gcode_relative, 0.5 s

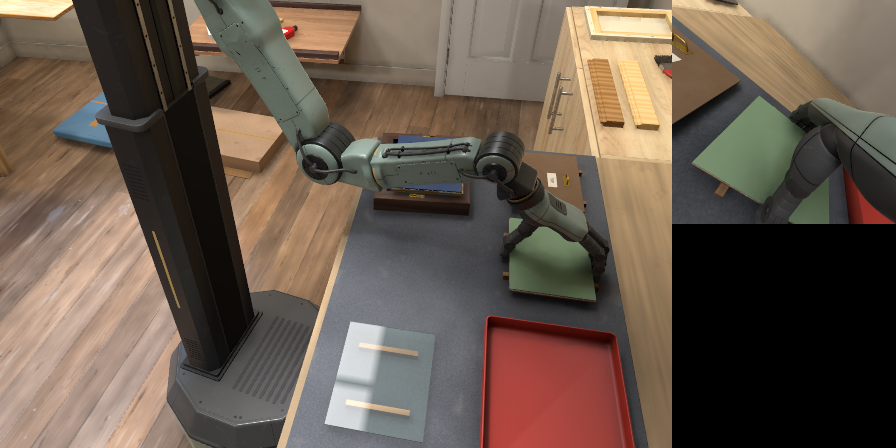R 739 -3 25, 2 -2 -100, 98 19 1, 115, tips 20 -26 140, 28 136 143, 5 135 144, -16 135 140. Base. Camera 691 -870 831, -31 68 -67, 92 38 -4

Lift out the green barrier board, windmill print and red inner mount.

G91 G1 X1.0 Y0.0 Z-0.9 A-0.2 B-0.1 C0.0 S115.2
M100 (thumb) 1.6 -34.9 -8.5
M100 (index) 0.5 25.4 -7.1
M100 (middle) 0.2 12.5 -2.2
M100 (ring) -0.6 6.5 -2.8
